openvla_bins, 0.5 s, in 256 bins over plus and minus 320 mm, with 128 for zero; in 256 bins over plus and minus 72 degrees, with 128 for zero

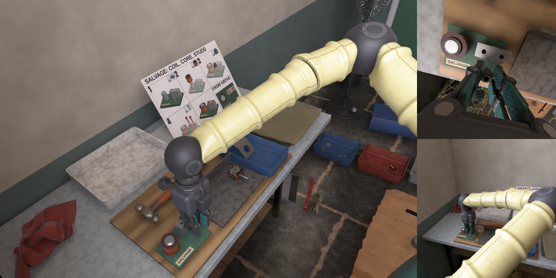R -32 216 756, 8 78 62, 62 -53 58, 20. Camera 718, -8 -78 -62

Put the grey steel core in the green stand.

128 132 130 128 128 128 0
